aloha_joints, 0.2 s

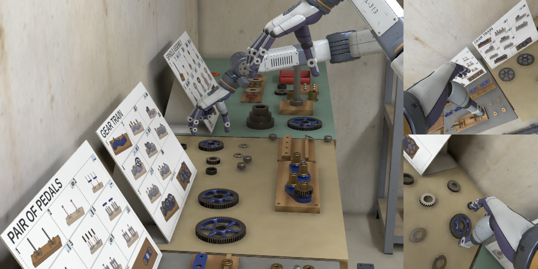R joints 63 51 -69 73 71 -47 4, 676 -340 58, 0 0 -100, 95 30 0, 88, tips 15 -5 124, 23 98 125, 6 99 125, -10 40 66, -21 39 59. L joints 99 75 -55 119 87 -100 42, 440 337 417, 0 0 -100, -100 0 0, 96, tips 15 12 123, 21 -106 124, 4 -106 125, -13 -107 122, -28 -104 102. Torso joints 712. Base. Camera 415 1590 727, 14 -93 -33, -99 -14 -2
[1.723, 1.307, -0.960, 2.085, 1.527, -1.746, 0.736, 1.00, 0.015, 0.012, 0.123, 0.021, -0.106, 0.124, 0.004, -0.106, 0.125, -0.013, -0.107, 0.122, -0.028, -0.104, 0.102, 1.091, 0.885, -1.211, 1.279, 1.246, -0.825, 0.072, 0.92, 0.015, -0.005, 0.124, 0.023, 0.098, 0.125, 0.006, 0.099, 0.125, -0.010, 0.040, 0.066, -0.021, 0.039, 0.059, 0.712, 0.000, 0.000, 0.000]

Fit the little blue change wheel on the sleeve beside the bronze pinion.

[1.723, 1.306, -0.961, 2.084, 1.527, -1.746, 0.736, 1.00, 0.015, 0.012, 0.123, 0.021, -0.106, 0.124, 0.004, -0.106, 0.125, -0.013, -0.107, 0.122, -0.028, -0.104, 0.102, 1.067, 0.877, -1.213, 1.261, 1.242, -0.797, 0.063, 0.92, 0.015, -0.005, 0.124, 0.023, 0.098, 0.125, 0.006, 0.099, 0.125, -0.010, 0.040, 0.066, -0.021, 0.039, 0.059, 0.712, 0.000, 0.000, 0.000]
